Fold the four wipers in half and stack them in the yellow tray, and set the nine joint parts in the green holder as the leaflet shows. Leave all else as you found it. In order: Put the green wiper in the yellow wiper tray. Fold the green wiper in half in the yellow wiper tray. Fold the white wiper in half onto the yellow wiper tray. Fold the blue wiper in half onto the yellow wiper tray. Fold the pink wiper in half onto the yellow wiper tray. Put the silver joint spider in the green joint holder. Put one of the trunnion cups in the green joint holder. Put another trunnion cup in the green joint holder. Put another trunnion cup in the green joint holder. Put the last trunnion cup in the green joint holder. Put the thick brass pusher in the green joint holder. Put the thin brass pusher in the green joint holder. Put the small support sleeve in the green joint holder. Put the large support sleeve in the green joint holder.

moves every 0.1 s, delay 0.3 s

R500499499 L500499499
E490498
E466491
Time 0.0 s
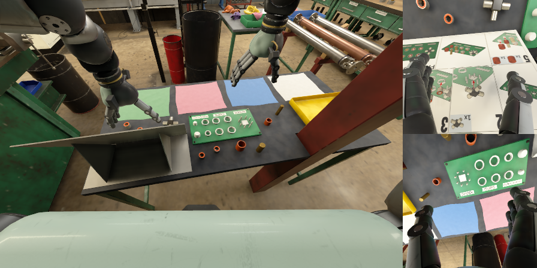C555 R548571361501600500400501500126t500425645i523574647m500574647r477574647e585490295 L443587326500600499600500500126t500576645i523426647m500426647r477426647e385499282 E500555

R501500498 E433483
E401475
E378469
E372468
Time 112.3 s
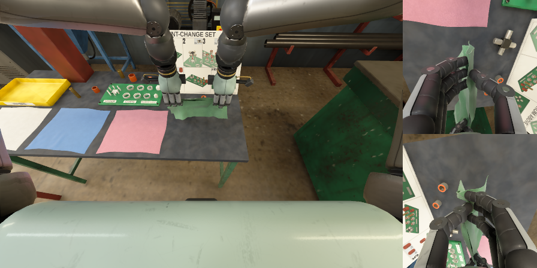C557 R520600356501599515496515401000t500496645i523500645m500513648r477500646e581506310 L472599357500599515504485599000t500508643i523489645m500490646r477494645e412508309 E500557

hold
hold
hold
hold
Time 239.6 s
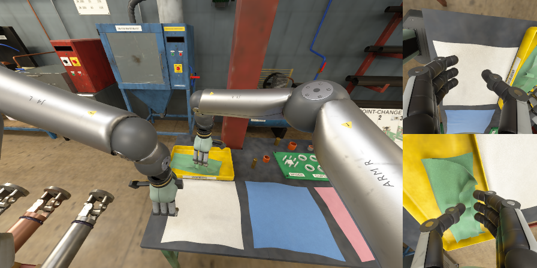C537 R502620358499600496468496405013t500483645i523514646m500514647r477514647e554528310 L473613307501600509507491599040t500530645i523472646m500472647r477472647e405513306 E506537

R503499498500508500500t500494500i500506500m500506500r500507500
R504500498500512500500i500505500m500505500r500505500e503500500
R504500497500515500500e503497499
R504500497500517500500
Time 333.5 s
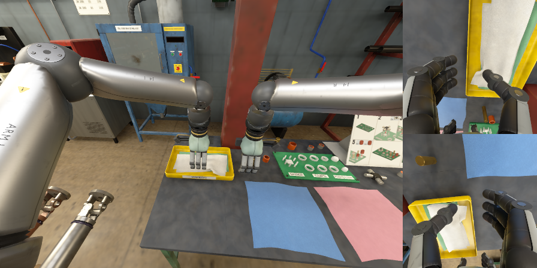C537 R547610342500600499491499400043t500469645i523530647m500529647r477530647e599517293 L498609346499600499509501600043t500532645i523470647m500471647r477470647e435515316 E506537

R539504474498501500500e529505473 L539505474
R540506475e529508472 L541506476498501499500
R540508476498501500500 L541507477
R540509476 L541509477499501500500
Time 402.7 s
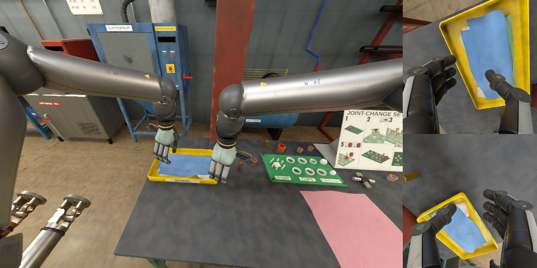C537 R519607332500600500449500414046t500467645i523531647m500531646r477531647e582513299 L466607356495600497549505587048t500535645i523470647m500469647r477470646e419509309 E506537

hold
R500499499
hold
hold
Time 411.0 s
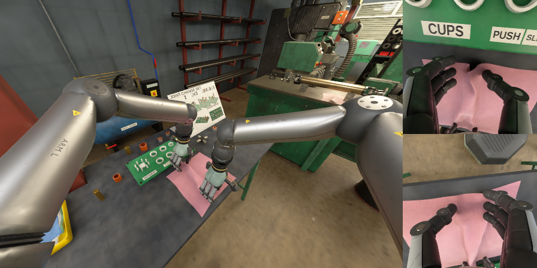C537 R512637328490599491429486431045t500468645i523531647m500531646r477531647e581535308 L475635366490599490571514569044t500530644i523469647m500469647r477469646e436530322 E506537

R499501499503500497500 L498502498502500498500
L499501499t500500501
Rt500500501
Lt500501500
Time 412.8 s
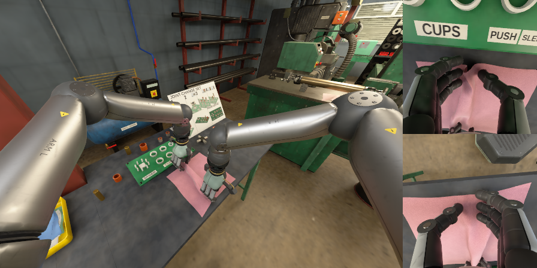C537 R513638328499600499428498430020t500481644i523517646m500518646r477517646e577533309 L475636366496600496572506569025t500522644i523480647m500480646r477480646e431532322 E506537

R503499502t500503500i500498500m500497500r500497500 L502501501t500493498i500504499m500504499r500503499
Rt500491505i500503502m500502502r500504502 Lt500489496i500506498m500506498r500506498
Rt500490505i500504502 Li500506498m500507498
hold
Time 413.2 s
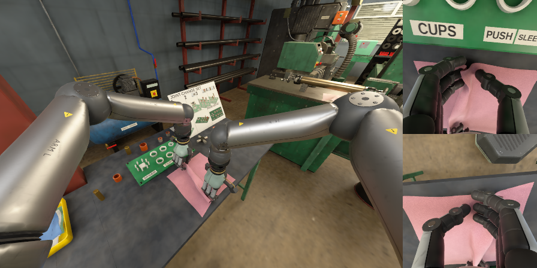C537 R514638330498600499428498430001t500493640i523511645m500512644r477510644e578533309 L477636367495600495572507569015t500517644i523485647m500484646r477484647e433533323 E506537

Lt500498500i500502500m500502500r500502500
Lt500502502i500500501m500500501r500500501
Rt500497501 Lt500503502i500499501r500499501
Rt500497501 Lt500503502
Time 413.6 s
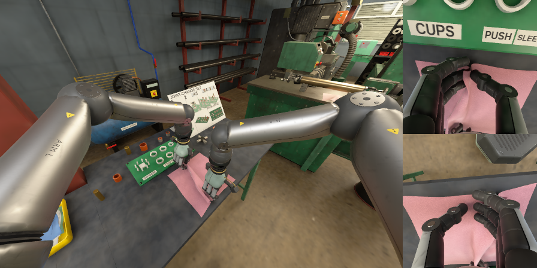C537 R515638330498600499428498430009t500487644i523514646m500514646r477514646e578533308 L477637367495600495572507569001t500508641i523491645m500490645r477490645e433533323 E506537

Lt500503502
Rt500496501
Rt500496501i500501500m500501500 Lt500503502i500499501m500499501r500499501
R501500500497500503500t500492501i500504500m500505500r500504500 Lt500503501
R502499501494500507500t500488500i500508500m500508500r500508500
R505499503492500508500t500483500i500510500m500510500r500510500 Lt500502501m500501500r500501500
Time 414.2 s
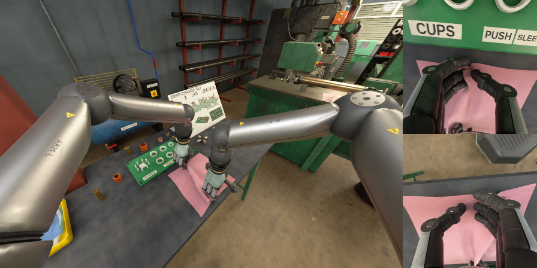C537 R515638330498600499428498430012t500484645i523514646m500514646r477514646e578533309 L477637368495600495572507569004t500511643i523490646m500490646r477489646e433533323 E506537

R508499506492500508500t500480499i500512500m500511500r500512500 Lm500501500
R510499510494500506500t500476499i500512500m500512500r500512500
R512500511496500504500t500474499i500512500m500512500r500512500
R512500510t500473499i500512500m500512500r500512500 Li500501500
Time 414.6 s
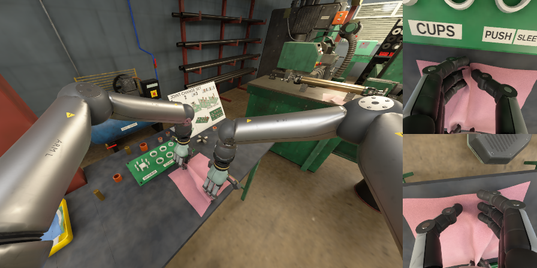C537 R516637331488599489429484431031t500475644i523524646m500524647r477524647e585536307 L477637368495600495572507569004t500511644i523489647m500489647r477489646e433533323 E506537

R511501509t500472498i500512500m500512500r500512500
R508501507t500472497i500512500m500512500r500512500
Rt500471497i500512500m500512500r500512500
Rt500473497i500511500m500511500r500511500
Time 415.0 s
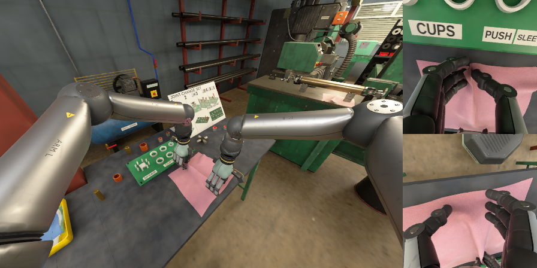C537 R520636336485598485430479432064t500456643i523538647m500538647r477538647e588537307 L477637368495600495572507569004t500511644i523490647m500490647r477489646e433533323 E506537

R502502498r500507500
R502503498
R502503498t500488498
R502503498t500492499
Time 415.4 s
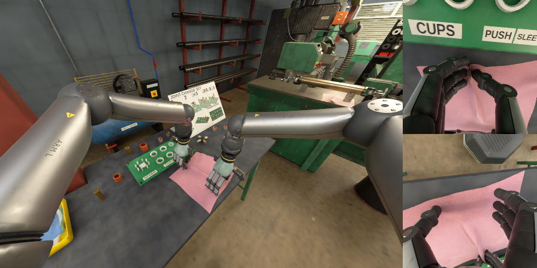C537 R520636337485598486430479431093t500439642i523550647m500549647r477550647e588536307 L477636368495600495572507569005t500512644i523490647m500490647r477489646e433533323 E506537

R501502497t500495500
R500502497t500498501
R500502496499501500500t500501501
R500503495t500504502
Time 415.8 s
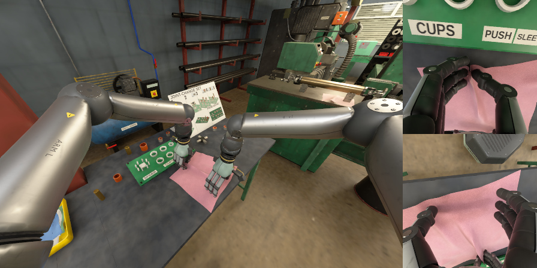C537 R519636336485598486430480431100t500434642i523552647m500552647r477552647e587536307 L477636368495600495572507569005t500512644i523490647m500490647r477489646e433533323 E506537

R499502495500501500500t500507502
R498502494t500510503
R498502494499501499500t500512502
R498502494499501499500t500514502
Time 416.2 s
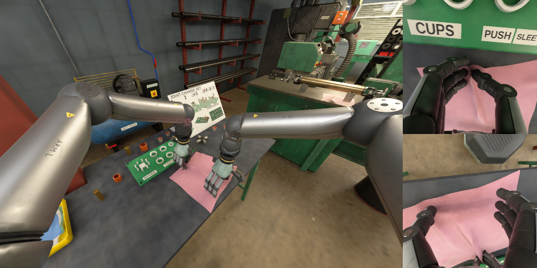C537 R519636335486598488430482431101t500433643i523552647m500552647r477552647e587536307 L477636368495600495572507569004t500511644i523490647m500490647r477489646e433533323 E506537

R497502495500501500500t500514502
R497501495500500500500t500514501
R497501495t500512501
R496501495500500500500t500510500
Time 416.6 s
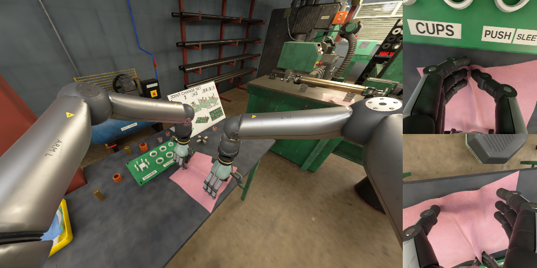C537 R518636334488599489429483431095t500440644i523552647m500552647r477552647e586535307 L477636368495600495572507569004t500511644i523490647m500490647r477489646e433533323 E506537

R496501495500500499500t500507500
R497501495500500499500
R498500497501500499500t500503500
R499500498t500501500
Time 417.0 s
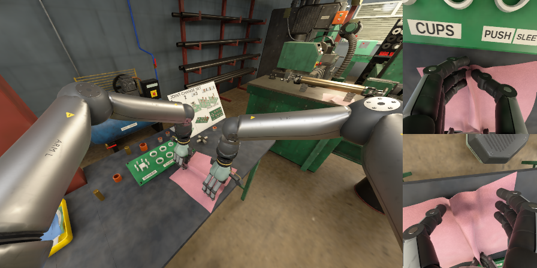C537 R517636333489599490429485431084t500450645i523552647m500552647r477552647e584535307 L477636368495600495572507569004t500511644i523490647m500490647r477489646e433533323 E506537

Rt500499500
Rt500495500
Rt500494500
Rt500494500
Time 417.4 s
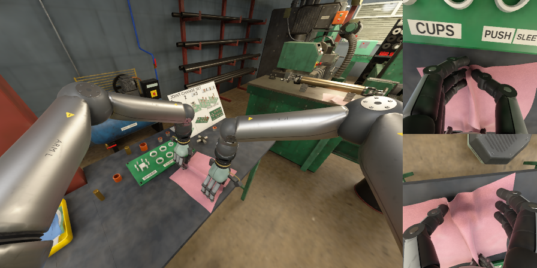C537 R516636332490599491429487431083t500451645i523552647m500552647r477552647e584535307 L477636368495600495572507569004t500511644i523490647m500490647r477489646e433533323 E506537

Rt500494500
R500500499t500498500i500499500
R499500498t500503500i500496500m500496500r500496500
R499500497501500499500t500508500i500492500m500493500r500493500
R500501498t500511500i500490500m500490500r500490500
R501500500500500500500t500510500i500489500m500489500r500489500
R502500501499500501500i500488500m500488500r500488500
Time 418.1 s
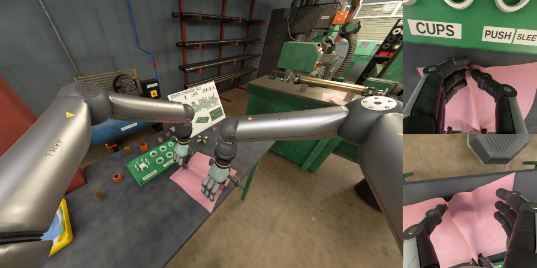C537 R516636331491599491429487431082t500449645i523549647m500549647r477549647e584535308 L477636368495600495572507569004t500511644i523490647m500490647r477489646e433533323 E506537

R502500501t500506500i500488500m500488500r500488500
R502500502t500505500i500488500m500488500r500488500
R502500502499500501500t500508500i500488500m500488500r500488500
R502500502t500510500i500488500m500488500r500488500
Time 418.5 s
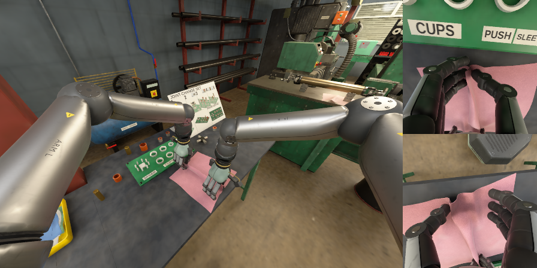C537 R517636332491599491429487431060t500458645i523535647m500536647r477535647e584535307 L477636368495600495572507569004t500511644i523490647m500490647r477489646e433533323 E506537

R502500501t500512500i500488500m500488500r500488500
R502500501499500501500t500512500i500490500m500489500r500489500
R503500501t500513500i500495500m500494500r500494500
R503500501499500501500t500513500i500496500m500496500r500496500
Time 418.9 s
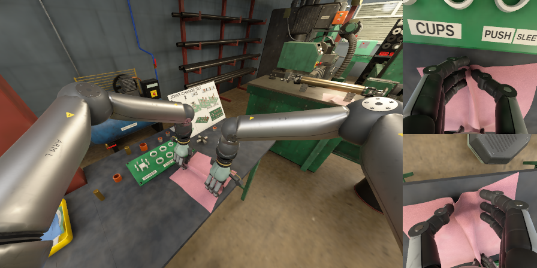C537 R517637333490599490429486431038t500466645i523522647m500522647r477522647e585536307 L477636368495600495572507569004t500511644i523490647m500490647r477489646e433533323 E506537

R502499502t500503499m500498499r500498499
R502499502499500501500t500506498i500494499m500494499r500494499
R502500501t500510496i500491498m500490498r500491498
R503500501499501501500t500512496i500491498m500490498r500491498
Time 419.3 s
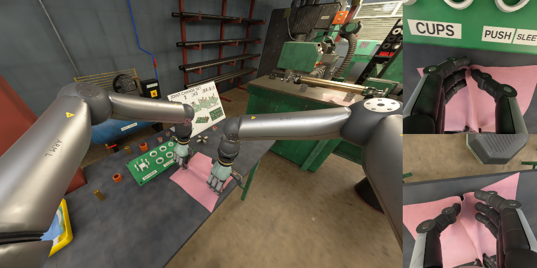C537 R519637334488599489429484431019t500479645i523515647m500516647r477515647e586536307 L477636368495600495572507569004t500511644i523490647m500490647r477489646e433533323 E506537

R503500502499500502500
R503500502500500501500t500505499i500496499r500496499
R502501502t500500501i500499500m500498500r500498500
R501501501501500498500t500498502i500500501r500500501
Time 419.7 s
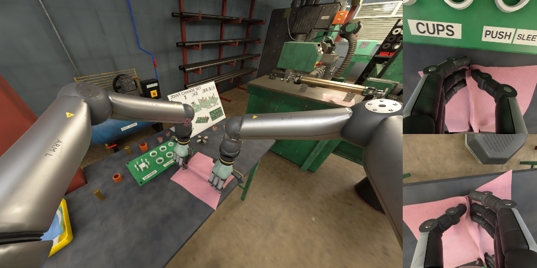C537 R520637335487598487429482432003t500487642i523507645m500507645r477507645e587536307 L477636368495600495572507569004t500511644i523490647m500490647r477489646e433533323 E506537

R501500501502500498500t500497501i500501501m500499500e494496501
R502500501503500497500t500497501r500501501
R502500501503500497500m500500501
R501500501502500498500t500498501
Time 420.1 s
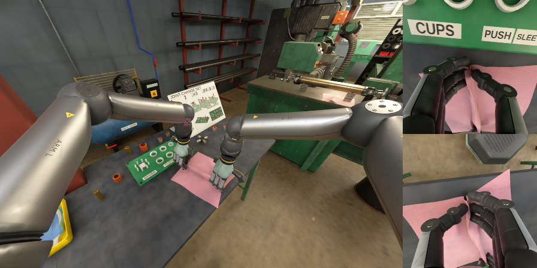C537 R520637336488599488429483431001t500487643i523506645m500506645r477505645e587537307 L477636368495600495572507569004t500511644i523490647m500490647r477489646e433533323 E506537

R502500501t500498501i500501501
R502500501501500499500
R502500501
hold
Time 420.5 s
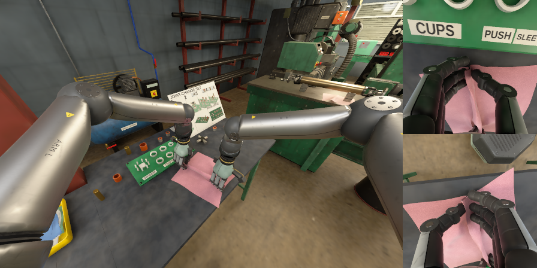C537 R521637337491599491429487431004t500485644i523506646m500506646r477506646e585535307 L477636368495600495572507569004t500511644i523490647m500490647r477489646e433533323 E506537

Rt500498501
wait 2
Lt500490496i500502500m500508497r500503500
hold
Rr500500501
Lt500492497m500507497
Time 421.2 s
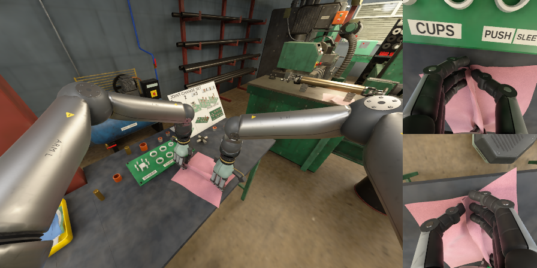C537 R522637337492599492429488431004t500485644i523507647m500506646r477506646e585535307 L477636368495600495572507569002t500511644i523490647m500491646r477490646e433533323 E506537

hold
hold
Ri500499500
hold
Rt500499501
hold
hold
Rr500499500
Rm500499500
L500500498
hold
Ri500499500
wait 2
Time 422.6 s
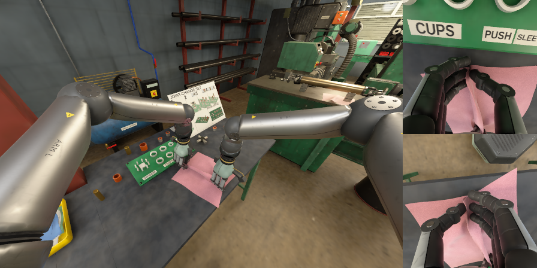C537 R522637337492599492429489431003t500485644i523506646m500506647r477505647e585535307 L477637367495600495572507570000t500508643i523492646m500491646r477492646e433533323 E506537

Rt500510497i500502500m500498498r500503500
hold
Rt500510497m500498498
Rt500510497m500496498
Rm500495497
Rm500494497
hold
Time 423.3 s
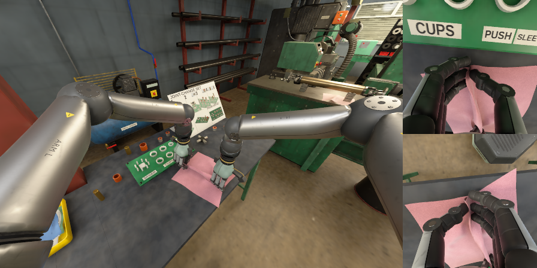C537 R522637337492599492429488431000t500490643i523507646m500508646r477508647e585535307 L477637367495600495572507570000t500508643i523492646m500491646r477492646e433533323 E506537

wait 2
R500498498502498498500 L500498499500498500500
R499495498504496497500 L500496498500496500500
R498491497504495497500 L500492498500495500500
R498488497502495498500 L500487498501494500500
R498485497501494499500 L500484498501494499500
